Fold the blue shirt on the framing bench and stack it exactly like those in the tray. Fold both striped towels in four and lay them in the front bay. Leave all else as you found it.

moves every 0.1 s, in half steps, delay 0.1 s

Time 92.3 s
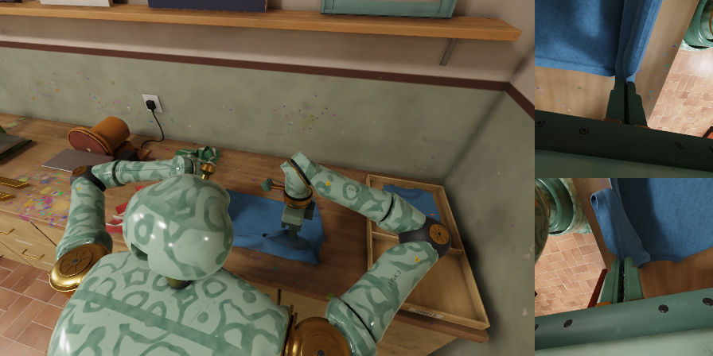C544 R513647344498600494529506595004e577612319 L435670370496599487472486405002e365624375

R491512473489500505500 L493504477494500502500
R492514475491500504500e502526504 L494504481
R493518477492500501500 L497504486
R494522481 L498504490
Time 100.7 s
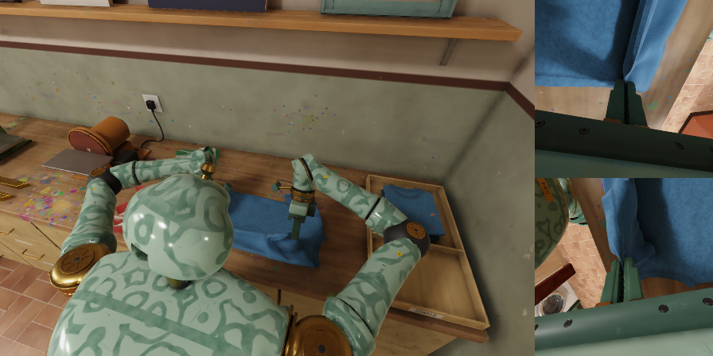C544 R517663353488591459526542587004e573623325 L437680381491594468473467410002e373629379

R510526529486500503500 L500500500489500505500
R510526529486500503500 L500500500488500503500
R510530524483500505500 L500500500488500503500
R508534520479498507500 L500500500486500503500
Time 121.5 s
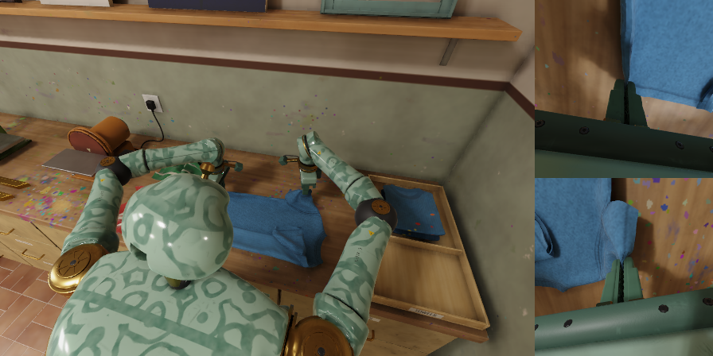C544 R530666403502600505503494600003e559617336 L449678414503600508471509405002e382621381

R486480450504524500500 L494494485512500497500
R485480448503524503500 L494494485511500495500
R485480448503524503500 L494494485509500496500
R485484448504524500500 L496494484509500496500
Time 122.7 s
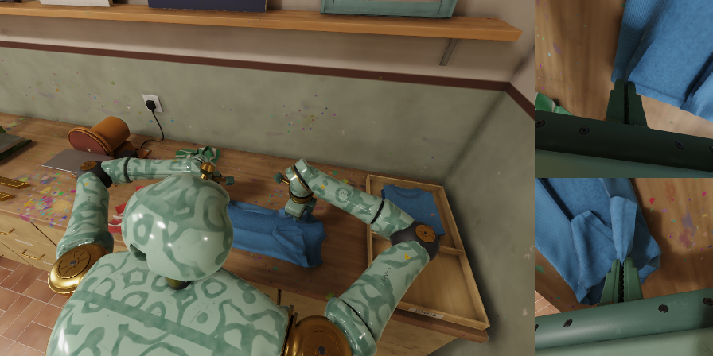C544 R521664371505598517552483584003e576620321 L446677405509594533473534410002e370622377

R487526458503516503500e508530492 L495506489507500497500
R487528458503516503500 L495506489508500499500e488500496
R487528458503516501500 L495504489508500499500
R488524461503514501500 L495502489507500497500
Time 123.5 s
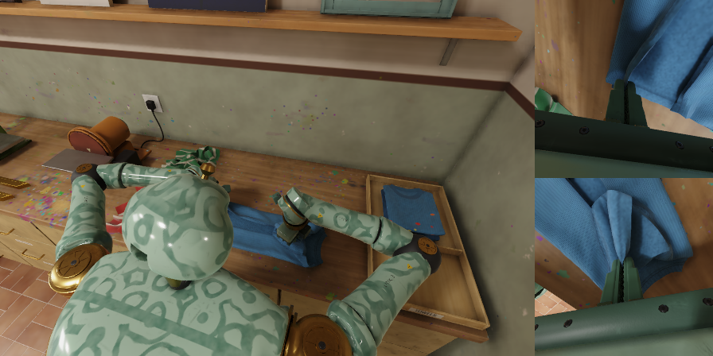C544 R517672358506598520566481573003e579628318 L445678402512591541474542413002e366623376

R499498498 L499498498
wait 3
R499502492502502499500 L498500494502500499500
R497506482504506500500 L496502491504500498500
R497508477504508500500 L495502487506500500500
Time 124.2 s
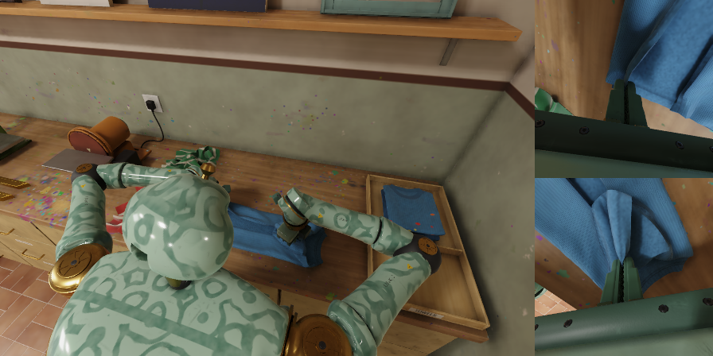C544 R517672358506598520566481572003e579628318 L445678401512590541474543413002e366623376

R499508477504508500500 L497502486
R499510481 L498504490504500498500
R498512484 L497506493
R498514486 L497506493502500499500
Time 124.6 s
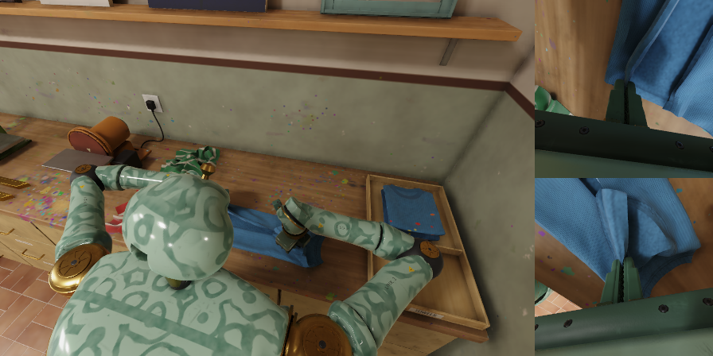C544 R517674353507597523569478569003e580630316 L444679399513589544474546415002e365624375

R499514487 L497504493
R501508491 L500502494502500499500
hold
R499500498
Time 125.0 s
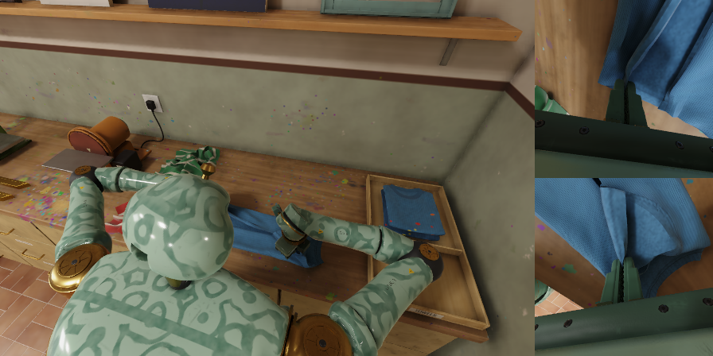C544 R517677351507597523569478569003e581631316 L444680398513589544474546415002e365625375

hold
hold
hold
R500500511 L501500502
R501500519500500500510 L501502502500500500510
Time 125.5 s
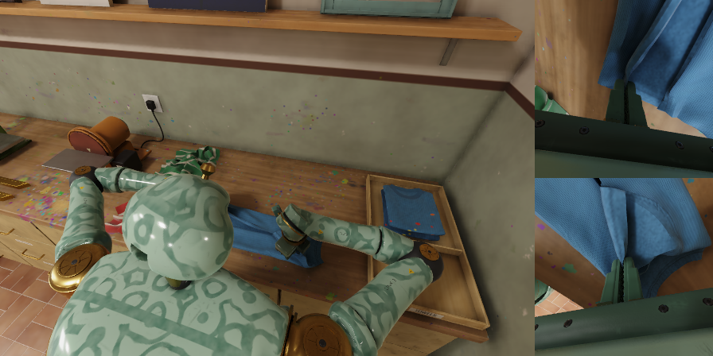C544 R517677351507597523569478569003e581631316 L444680398514588545475547415002e365625375

R502500514500500500506 L501500502500500500507
R502500504500500500503 L499498498500500500511
R498500496
R498498494 L498498494
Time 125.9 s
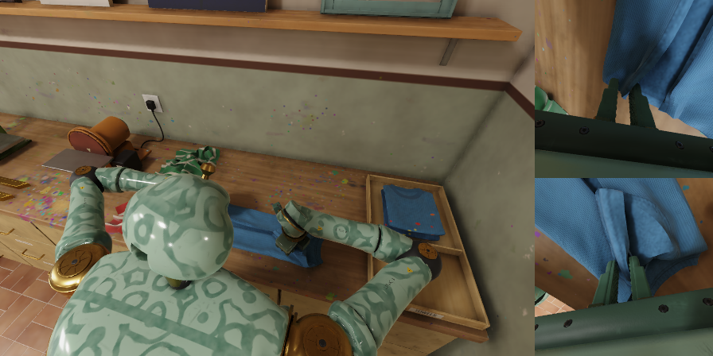C544 R517677354507597523569479569016e580631316 L444680398513589544475546415016e365625375

R490498487496500502500 L495494489498500501500
R484496476493500503500 L493490479494500502500
R481496469493500503500 L491490473491500504500
R482492471491500504508 L491488473489500505508
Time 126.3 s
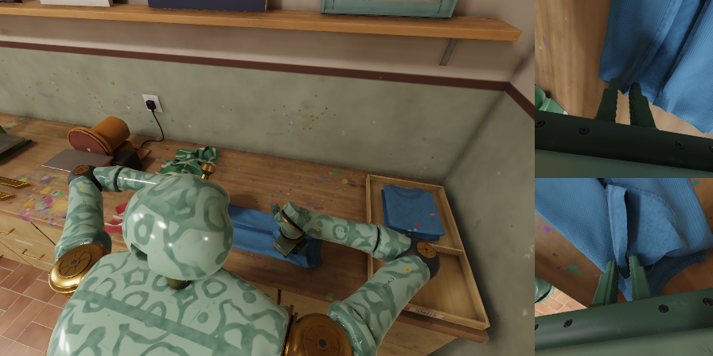C544 R515677350506598520570482569016e580631317 L443679395513590542474544414016e364624375

R489480479489504505500 L491476478485504506500
R501468487486508503506 L491464482484508509509
R507460491486510503500 L489458483482512509500
R510460492487510505500 L489456485480512510500
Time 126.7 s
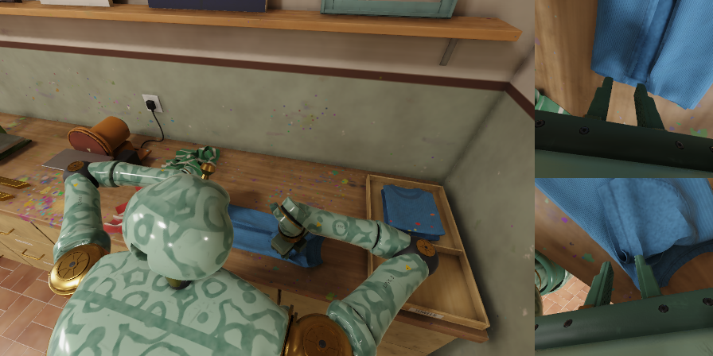C544 R513673346504599511572489568030e579630318 L441674391509594533469534411030e364619374

R523466493491518504500 L498456496480514510500
R539470495493528503505 L509458507482516508505
R550472495494534502500 L516458513483518507500
R550472495496534502500 L514456514483518507500
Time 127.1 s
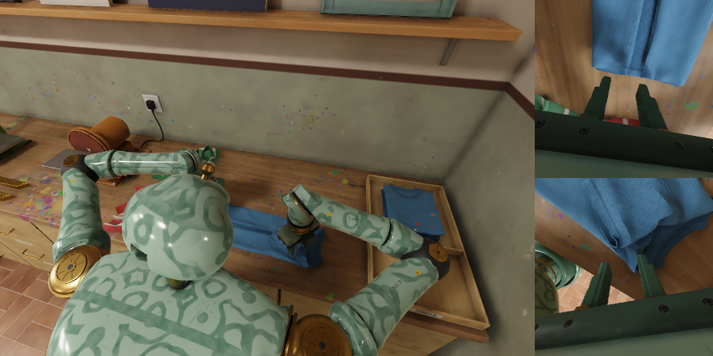C544 R518666345502600505581495559035e581627315 L441666391506598520459521411035e366613374

R550472495496534502500 L514456514483518507500
R547472494496534502505 L514456514483518507505
R549472493496534502500 L514456514483518507500
R545474494496532502500 L512458513486516508500
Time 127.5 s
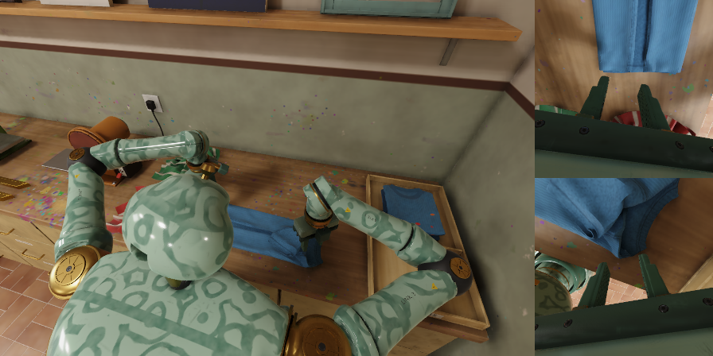C544 R529660344501600502594499535040e587624306 L444656394503600505446506416040e372609376

R529484497496520502500 L508474508491510504500
R510494498 L503490501498504501500
hold
hold
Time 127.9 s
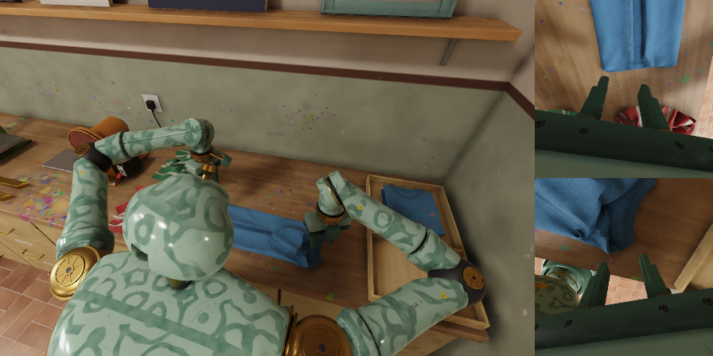C544 R534657343500600499597500523040e589623301 L446652396500600500440500420040e376605377

R483500505502486499500 L500502504500510500500
R466502512502472499500 L499504509498522501500
R455502516500464500500 L496506512497526499500
R455502516500464500503 L496506512497528499503
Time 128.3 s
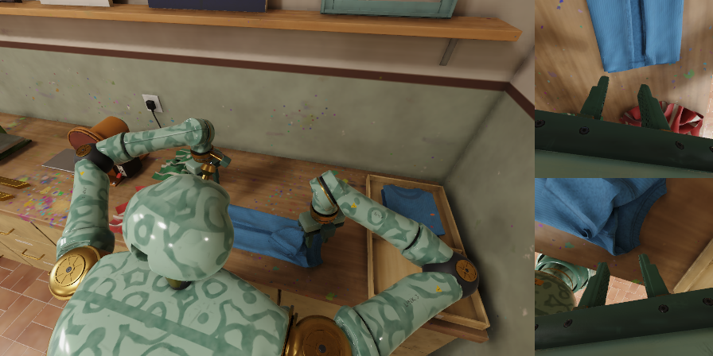C544 R530657345500600500594500535040e587622304 L445653397500600499433499426040e377606378

R456502514500466500500 L497504510498526501500
R456502514500466500500 L499504509498526501500
R456502514500466500500e474502541 L497504510499526498500
R456502514500464500500 L496504512499528498500
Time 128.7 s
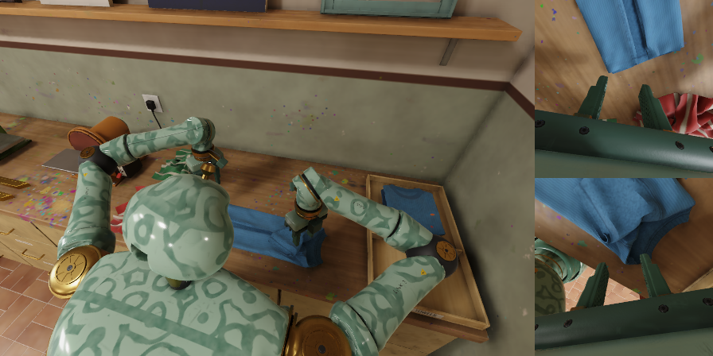C544 R521658348501600500582500557043e582621314 L445654399500600497420498440043e377609378

R456502514501464502500 L496504512497528499500
R458502513501466502503 L499506509498526501503
R458502513501466502500 L499504509500526500500
R457502516500466500500 L498504512499526498500
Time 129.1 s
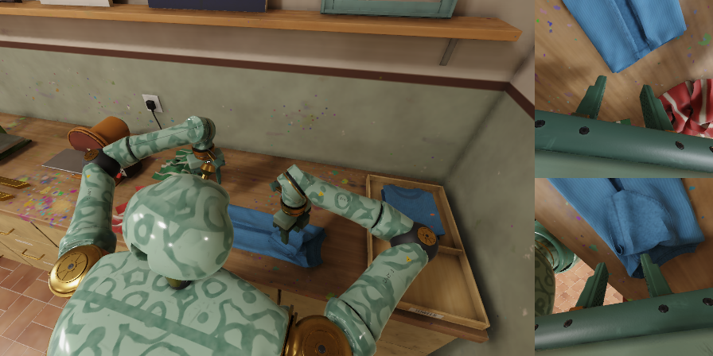C544 R512659351500600500565500576046e576621321 L445655402499600496410498457046e378612379

R456502514500466500500 L496504512497526499500
R456502514500464500500 L496504510497526499500
R458500513501464502500 L497504510498526501500
R459500515501466502500 L498504512500528500500
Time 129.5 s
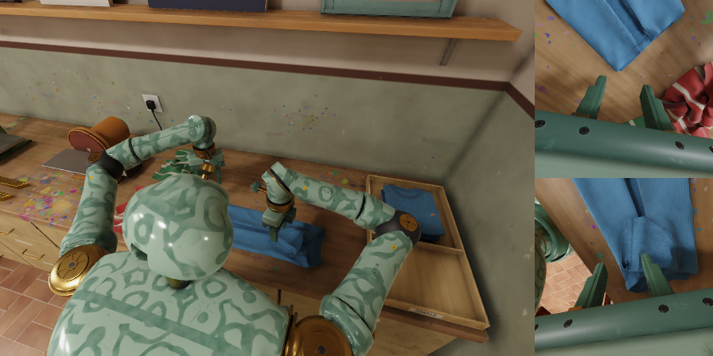C544 R503659355501600499543500590046e569619328 L444656404499600494403498475046e379615380

R457502516503466501500 L498504512499528498500
R456502514502466499500 L497504510497526499500
R455504512500464500500 L499506503498520501500
R454504510500464500500 L501508497500514500500
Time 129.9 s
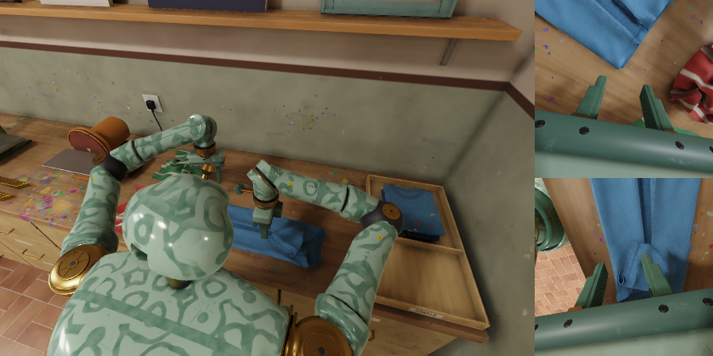C544 R494660358501600500520500598046e562617334 L443657407498600493400497494046e380617381

R452506509501464502500 L500508496499512498500
R452504509501464502500e460502523 L498506496499512498500
R452504509500464500500e459500521 L500508496500512500500
R454506510500464500500e456496520 L500508496500512500500
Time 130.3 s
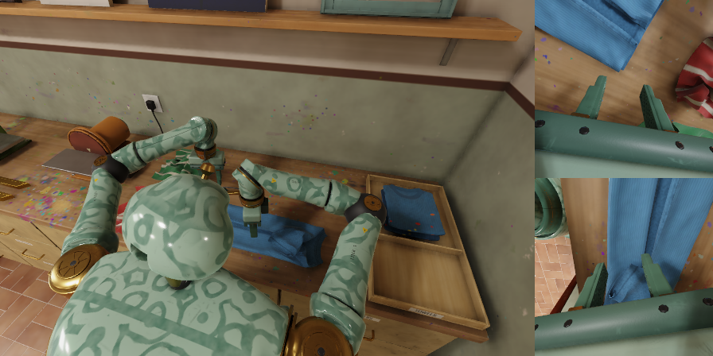C544 R484661360500600499493501600046e553616339 L444659406498600493400498503046e381619381

R454506508501464502500e457494518 L500508496499512498500
R454506508501464502500e459498517 L500508496499512498500
R453504511503464501500e455496516 L500508496500512500500
R453504511502466499500e459498515 L500508496500512500500
